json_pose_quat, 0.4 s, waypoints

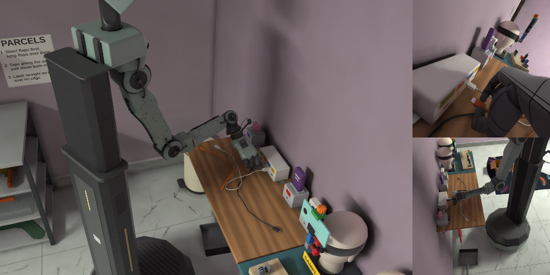R 550 -252 24, 14 -20 -97, -39 -91 13, 5, tips 23 37 129, 24 69 131, 8 54 76, -13 52 67. Base. Camera -644 -1002 1244, 60 53 -60, 67 -74 2
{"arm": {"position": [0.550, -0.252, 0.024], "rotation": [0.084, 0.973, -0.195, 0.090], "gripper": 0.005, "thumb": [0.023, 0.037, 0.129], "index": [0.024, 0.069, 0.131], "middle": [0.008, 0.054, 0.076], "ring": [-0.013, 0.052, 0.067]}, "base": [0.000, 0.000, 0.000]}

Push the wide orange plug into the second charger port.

{"arm": {"position": [0.576, -0.268, 0.019], "rotation": [0.086, 0.974, -0.191, 0.092], "gripper": 0.000, "thumb": [0.024, 0.045, 0.126], "index": [0.025, 0.062, 0.127], "middle": [0.008, 0.053, 0.076], "ring": [-0.014, 0.051, 0.068]}}
